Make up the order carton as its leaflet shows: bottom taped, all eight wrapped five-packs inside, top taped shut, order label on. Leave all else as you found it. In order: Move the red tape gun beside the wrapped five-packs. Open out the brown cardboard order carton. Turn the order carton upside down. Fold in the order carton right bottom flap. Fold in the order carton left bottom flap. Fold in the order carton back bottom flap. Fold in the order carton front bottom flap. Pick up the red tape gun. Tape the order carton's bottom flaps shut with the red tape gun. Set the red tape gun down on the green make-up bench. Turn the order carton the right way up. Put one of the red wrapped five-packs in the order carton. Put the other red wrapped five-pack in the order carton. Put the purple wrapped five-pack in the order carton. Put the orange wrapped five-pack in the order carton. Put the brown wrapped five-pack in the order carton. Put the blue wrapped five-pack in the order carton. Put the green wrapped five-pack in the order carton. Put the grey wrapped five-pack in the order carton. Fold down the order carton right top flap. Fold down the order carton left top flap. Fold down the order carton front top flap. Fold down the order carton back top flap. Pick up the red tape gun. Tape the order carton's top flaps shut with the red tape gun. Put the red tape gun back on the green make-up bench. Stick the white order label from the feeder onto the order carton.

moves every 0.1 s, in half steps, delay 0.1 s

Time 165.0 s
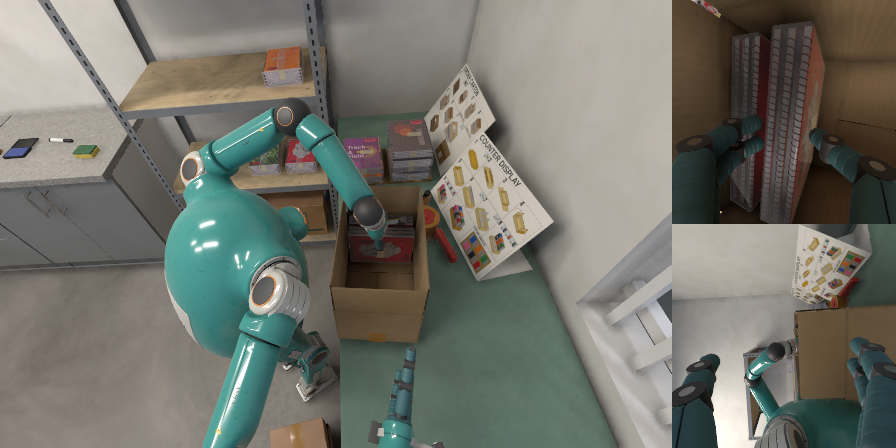C551 R515670294527500596500600500126t500425646i512574646m488574647e429684254 L514712408519590540495541409046t500534646i512470647m488471645e459621430

Lm500486502
Lm500502501
Li500501500m500508500
L500498500t500504500i500496500m500505500
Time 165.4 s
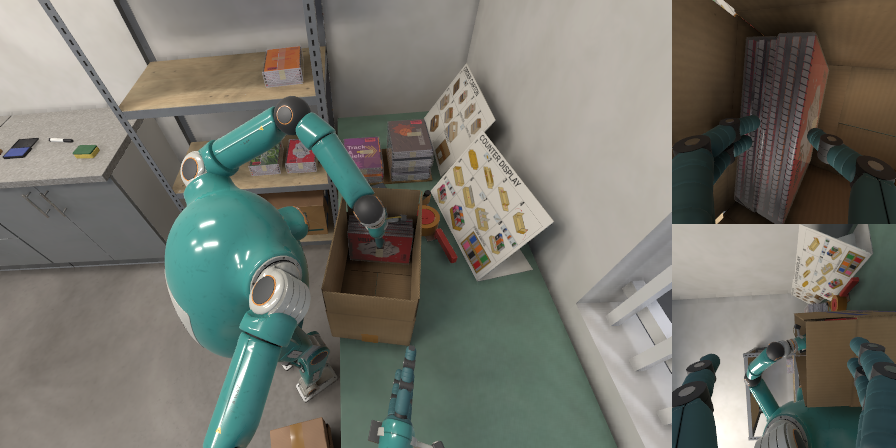C551 R515669294527500596500600500126t500425646i512574646m488574647e429684254 L514712409519590540495541409050t500533646i512468647m488463647e459620431

L496486495t500512500i500488500m500493500
L494470487t500520500i500480500m500482500
L494438475500496500500t500526500i500474500m500475500
L495408466499488497500t500528500i500472500m500475500
